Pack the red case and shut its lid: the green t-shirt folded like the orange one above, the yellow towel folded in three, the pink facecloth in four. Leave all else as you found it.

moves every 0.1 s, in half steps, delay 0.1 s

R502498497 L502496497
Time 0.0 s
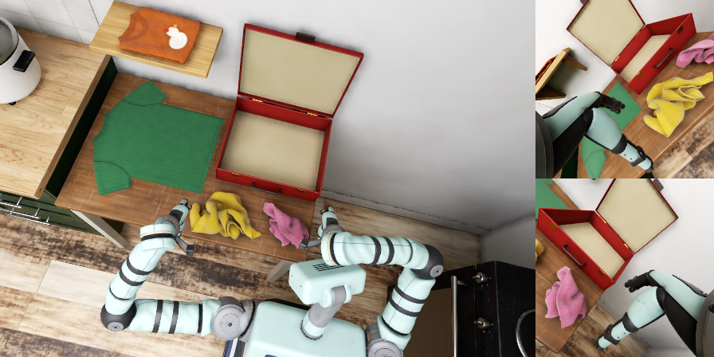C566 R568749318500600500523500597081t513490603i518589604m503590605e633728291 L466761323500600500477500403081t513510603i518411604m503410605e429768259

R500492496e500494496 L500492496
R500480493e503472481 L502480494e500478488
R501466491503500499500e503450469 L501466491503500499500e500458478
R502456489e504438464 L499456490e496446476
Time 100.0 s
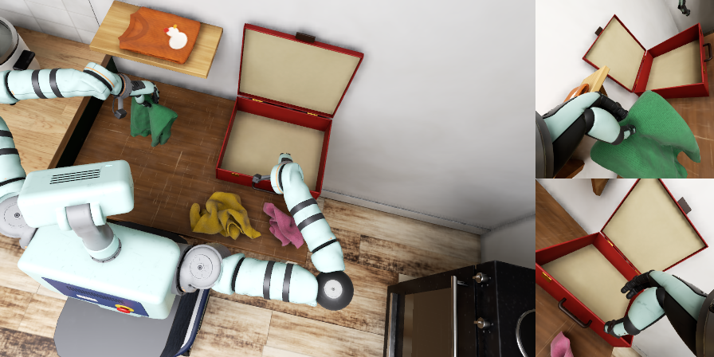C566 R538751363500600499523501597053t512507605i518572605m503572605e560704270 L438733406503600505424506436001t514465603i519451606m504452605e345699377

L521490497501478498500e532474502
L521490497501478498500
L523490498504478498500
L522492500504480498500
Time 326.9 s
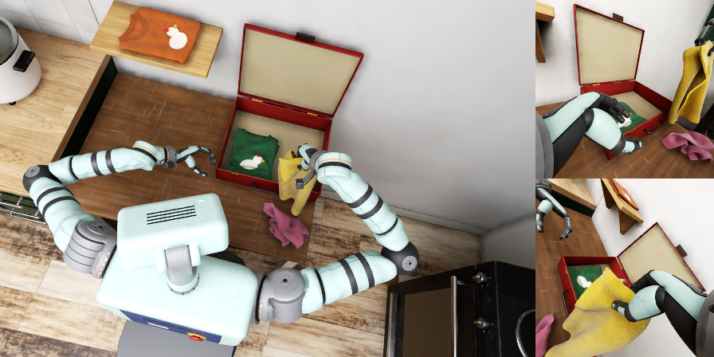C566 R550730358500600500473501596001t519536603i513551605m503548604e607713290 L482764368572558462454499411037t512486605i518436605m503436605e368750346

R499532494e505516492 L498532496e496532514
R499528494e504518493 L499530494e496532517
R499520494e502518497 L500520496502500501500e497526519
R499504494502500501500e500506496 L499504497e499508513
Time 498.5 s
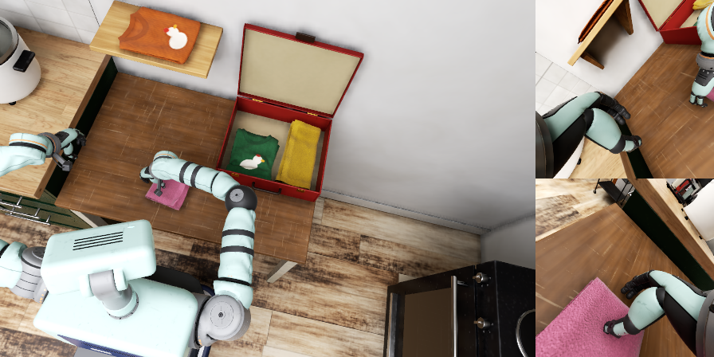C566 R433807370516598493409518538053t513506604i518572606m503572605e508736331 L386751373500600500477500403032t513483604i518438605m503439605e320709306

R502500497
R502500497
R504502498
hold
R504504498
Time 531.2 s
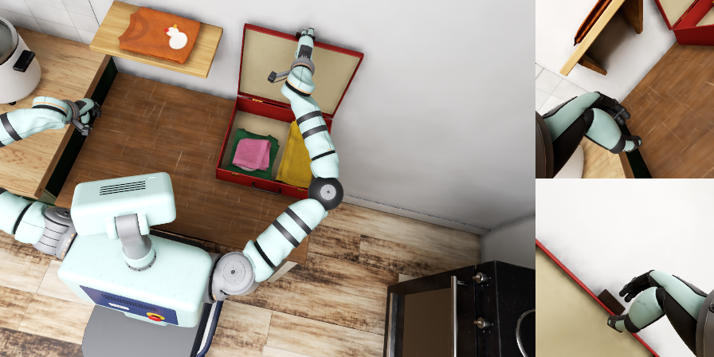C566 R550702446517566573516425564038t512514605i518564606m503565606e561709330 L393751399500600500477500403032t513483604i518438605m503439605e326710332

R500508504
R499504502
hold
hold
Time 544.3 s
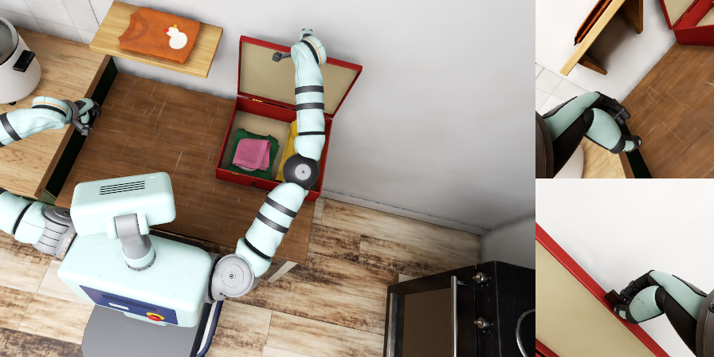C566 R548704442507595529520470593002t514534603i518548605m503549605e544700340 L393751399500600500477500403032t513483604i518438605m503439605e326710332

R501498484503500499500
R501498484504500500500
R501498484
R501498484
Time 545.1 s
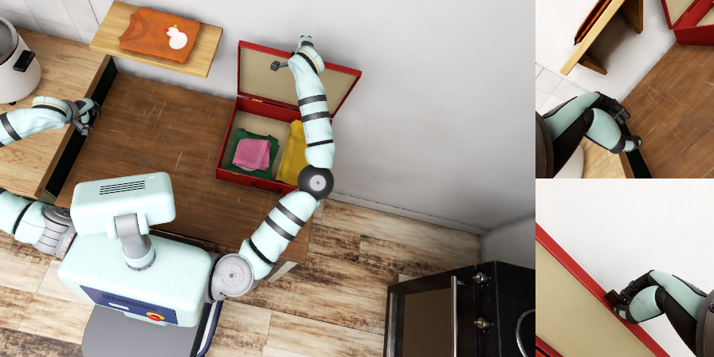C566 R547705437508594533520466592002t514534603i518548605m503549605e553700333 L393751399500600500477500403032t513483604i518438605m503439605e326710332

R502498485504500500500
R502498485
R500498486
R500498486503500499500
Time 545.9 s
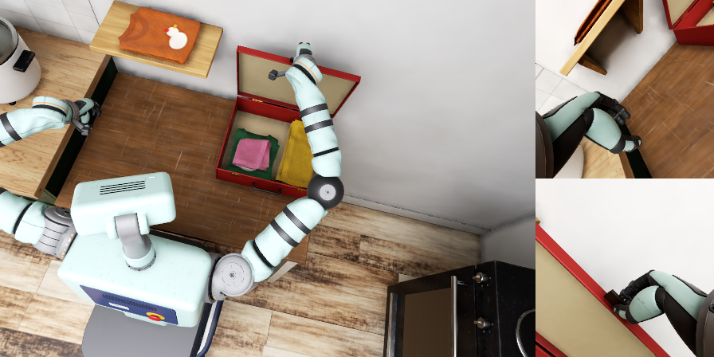C566 R546706432508593537519462590002t514534603i518548605m503549605e559701328 L393751399500600500477500403032t513483604i518438605m503439605e326710332

R501498484503500499500
R501498487503500499500
R501500487
R500500486503500502500
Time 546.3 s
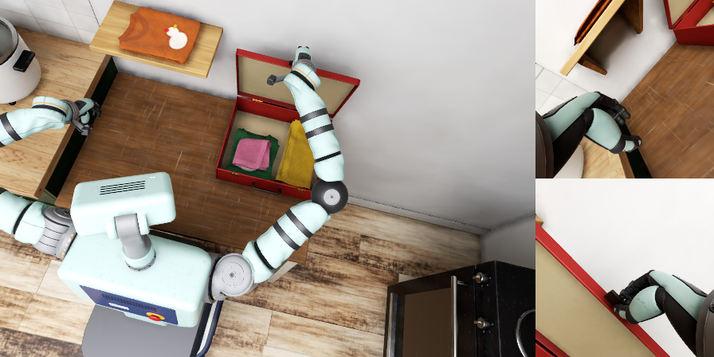C566 R546706429509592539519460590002t514534603i518548605m503549605e562701325 L393751399500600500477500403032t513483604i518438605m503439605e326710332

R500498486504500500500
R501498487
R500500486503500499500
R500500486
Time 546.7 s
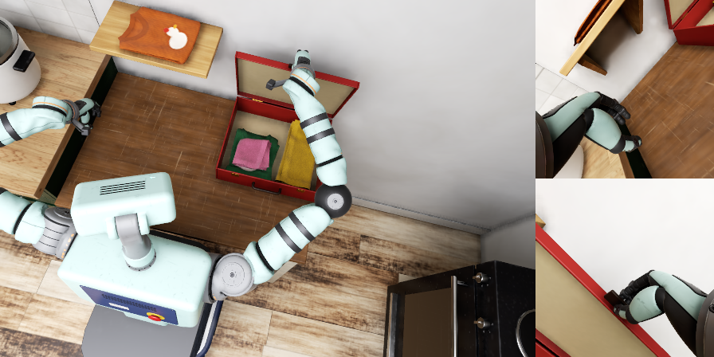C566 R545707427509591541519458589002t514534603i518548605m503549605e564702322 L393751399500600500477500403032t513483604i518438605m503439605e326710332

R501500484503500499500
R501500484
R501500487503500499500
R501500487
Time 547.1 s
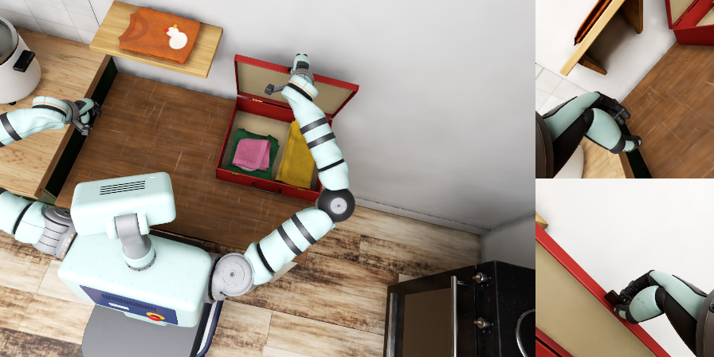C566 R545707424509590543519456588002t514534603i518548605m503549605e565702320 L393751399500600500477500403032t513483604i518438605m503439605e326710332

R500500486503500499500
R500500486t499508497i499494498m500498500
R501500487503500499500
R501500487
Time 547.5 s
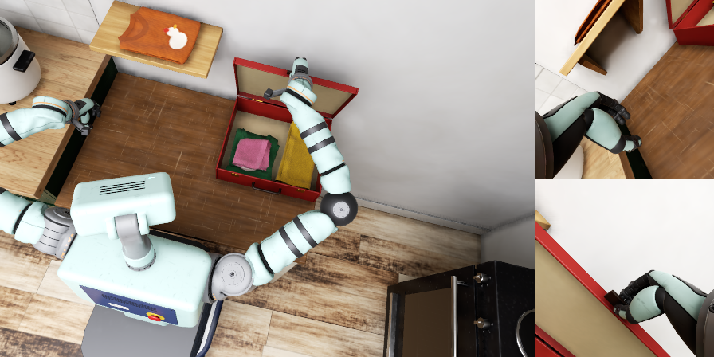C566 R544708422510589544519454587002t514534603i518548605m503549605e567703318 L393751399500600500477500403032t513483604i518438605m503439605e326710332

R500500486503500499500
R500500486
R502500485502500501500
R501500487503500499500
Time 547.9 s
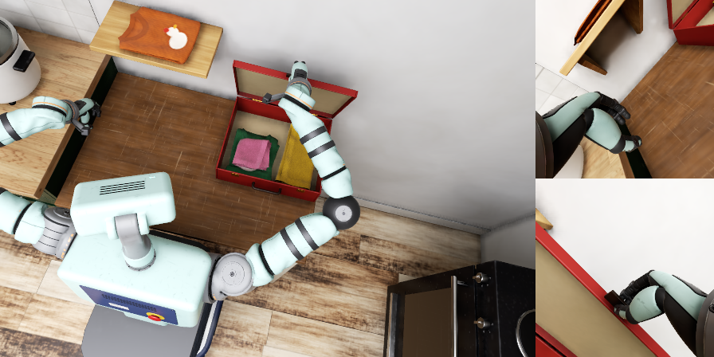C566 R544709420510588546518453586002t513534603i518548605m503549605e569703315 L393751399500600500477500403032t513483604i518438605m503439605e326710332

R500500486503500499500
R501500484503500499500
R502500485503500499500
R501500487
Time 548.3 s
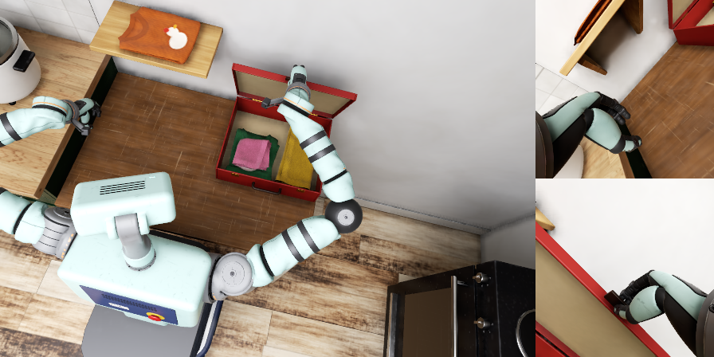C566 R543710418511587548518451585002t513534603i517548605m503549605e570703313 L393751399500600500477500403032t513483604i518438605m503439605e326710332

R500500486502500501500
R500502486504500500500
R501500487
R500500486503500499500
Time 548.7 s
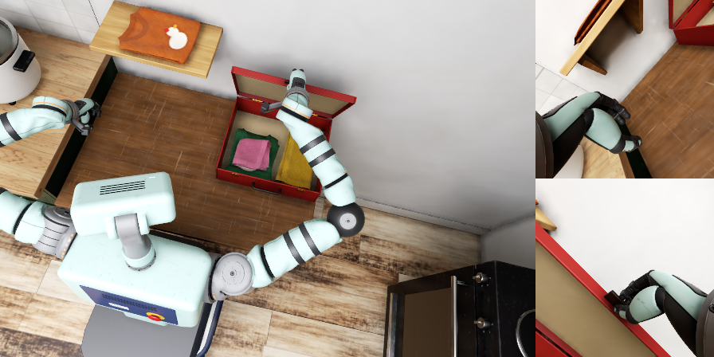C566 R543711415511586550518449584002t513534603i517548605m503549605e571704311 L393751399500600500477500403032t513483604i518438605m503439605e326710332

R500502486503500499500e503498492
R501502484e502494489
R500500486503500499500e503498492
R501500487
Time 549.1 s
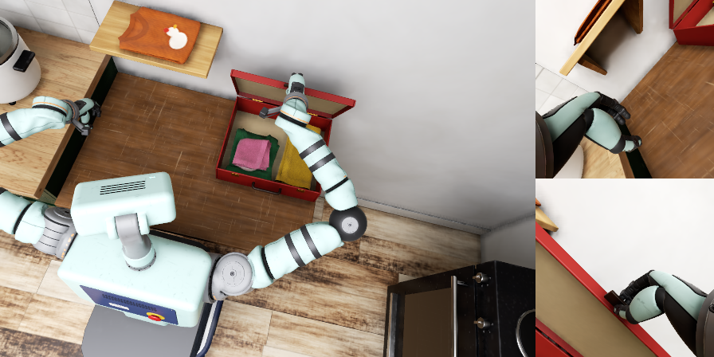C566 R542712413511585551518447583002t513534603i517548605m503549605e572704309 L393751399500600500477500403032t513483604i518438605m503439605e326710332

R501502487503500499500
R500502486
R500500486503500499500
R501502487
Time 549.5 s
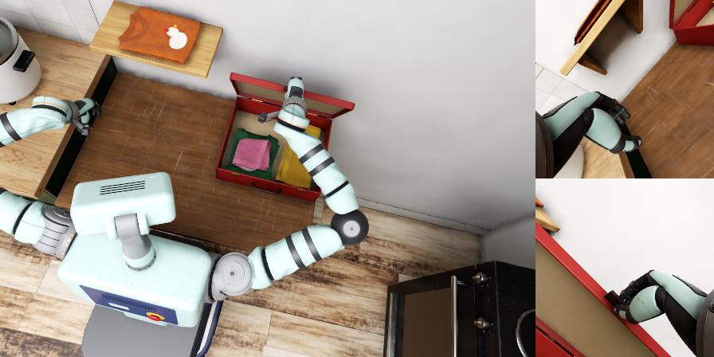C566 R542713411512584553518446582002t513534603i517548605m503549605e573704307 L393751399500600500477500403032t513483604i518438605m503439605e326710332

R501502487503500499500
R500502486
R500502486503500499500
R501502487
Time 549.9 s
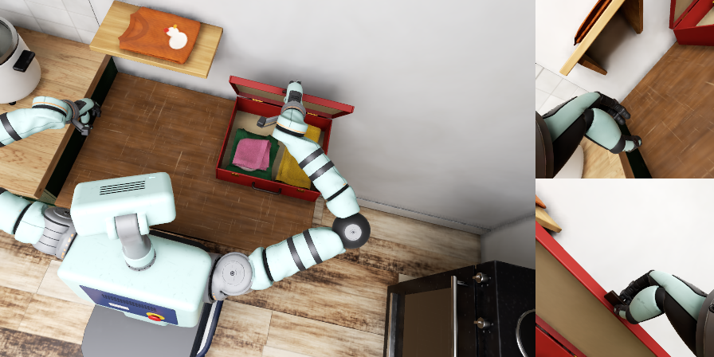C566 R541714409512583555517444581002t513534603i517548605m503549605e574705304 L393751399500600500477500403032t513483604i518438605m503439605e326710332

R501500487502500501500
R501498491502500501500
hold
hold
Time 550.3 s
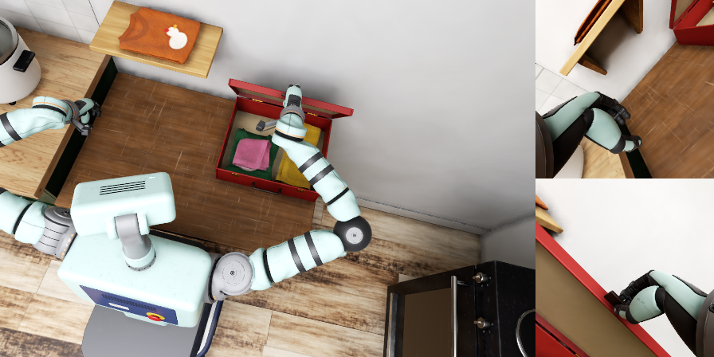C566 R541715407512582556517443580002t513533603i517548605m503549605e575705303 L393751399500600500477500403032t513483604i518438605m503439605e326710332

hold
R504496498 B499500500
R504496500 B498500500
R504496505 B496500500
R506496509 B494500500
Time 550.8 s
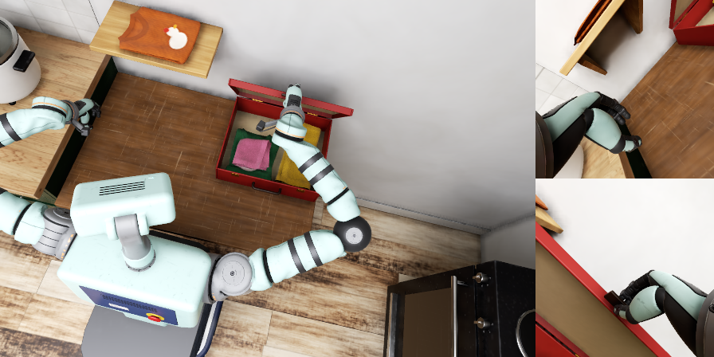C566 R541715407512582556517443580002t513533603i517548605m503549605e574705303 L393751398500600500477500403032t513483604i518438605m503439605e326710331

R505496510 B493500500
R506496513 B491500500
R508496517 B490500500
R508496517 B489500500
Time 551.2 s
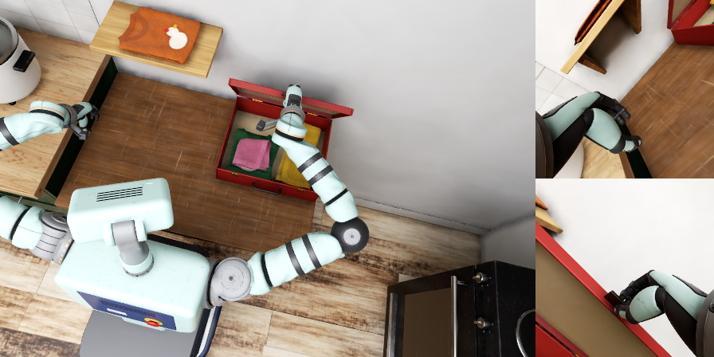C566 R541715407512582556517443580002t513533603i517548605m503549605e573706302 L392751394500600500477500403032t513483604i518438605m503439605e325710328

R508498521 B487500500
R509496523 B486500499
R509496523 B486500499
R510496525 B485500500
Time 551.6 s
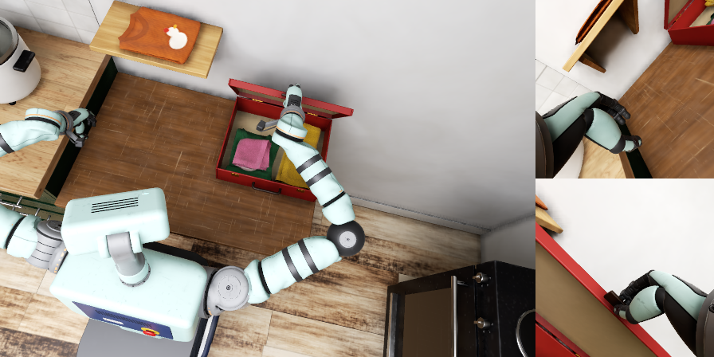C566 R541715407512582556517443580002t513533603i517548605m503549605e571706301 L391751389500600500477500403032t513483604i518438605m503439605e324710324

R512496526 B484500500
R511496528 B484500500
R511496528 B484500500
R511496528 B484500500
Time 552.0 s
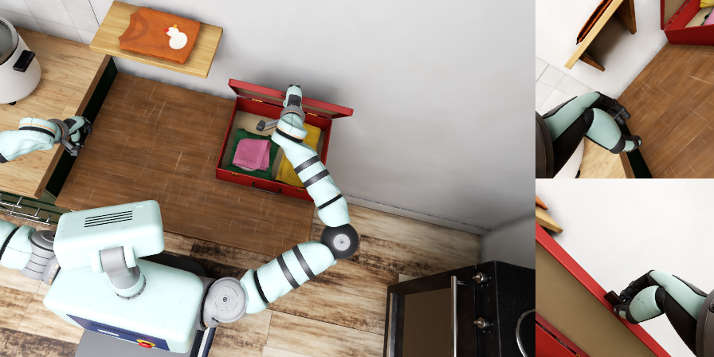C566 R541715407512582556517443580002t513533603i517548605m503549605e567707299 L389751382500600500477500403032t513483604i518438605m503439605e323710317

R512496526 B484500500
R512496526 B485500500
R512496526 B485500499
R510496525 B485500499
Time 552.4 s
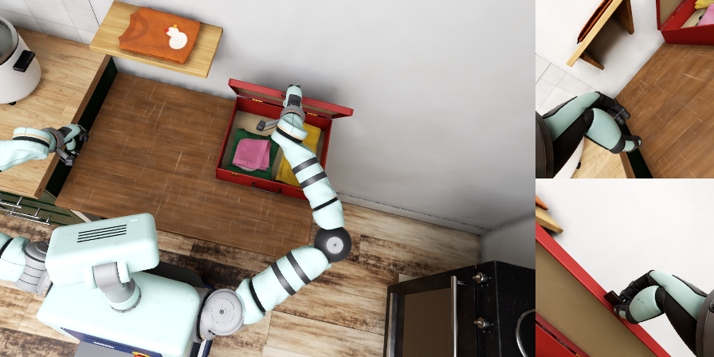C566 R541715407512582556517443580002t513533603i517548605m503549605e563708297 L387751376500600500477500403032t513483604i518438605m503439605e321710310

R511496524 B486500500
R512496519e487500517 B487500500
R510496518e485498519 B488500500
R511496516e488500516 B489500500
